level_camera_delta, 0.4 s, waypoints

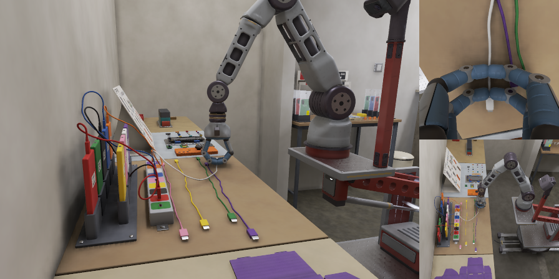R 27 304 1006, -1 100 -10, -100 0 2, 0, tips 19 -5 131, 18 5 131, -18 8 130, -18 -7 130. Base. Camera 310, 0 21 98, 100 0 0

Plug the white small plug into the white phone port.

R485411467491514535500t500511493i500484489m500487492r500513492 B500500500
